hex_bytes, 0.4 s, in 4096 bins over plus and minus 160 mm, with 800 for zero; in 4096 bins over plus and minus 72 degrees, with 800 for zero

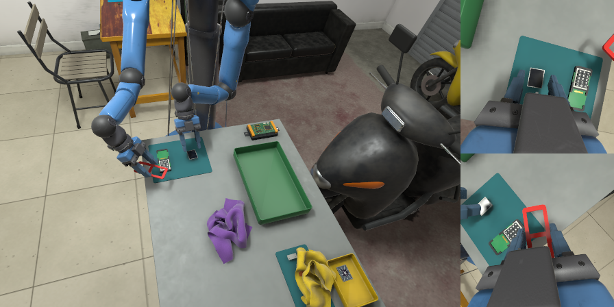R -231 843 587, 56 81 -13, -23 0 -97, 50. L -88 864 719, 20 83 -51, -94 1 -35, 50. Base. Camera 1741, 7 78 62, 100 -8 0

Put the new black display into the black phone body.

8008008008008008009187F17FA80780080080077C800800800
